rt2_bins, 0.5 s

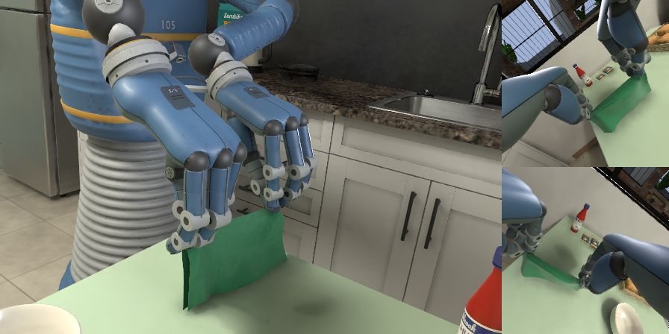R 746 -527 129, 1 0 -100, 100 -4 1, 0, tips 27 62 198, 38 83 201, 8 79 199, -22 80 194. L 748 -332 119, 32 -2 -95, -93 20 -32, 0, tips 27 -65 199, 39 -84 201, 7 -79 199, -22 -81 194. Camera 1112 -948 424, -53 78 -33, 81 58 8

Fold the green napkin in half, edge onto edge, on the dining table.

0 90 129 110 127 108 127 255 128 128 128 128 128 128 128 128 128 128 128 128 90 128 116 129 143 128 255 128 128 128 128 128 128 128 128 128 128 128 128
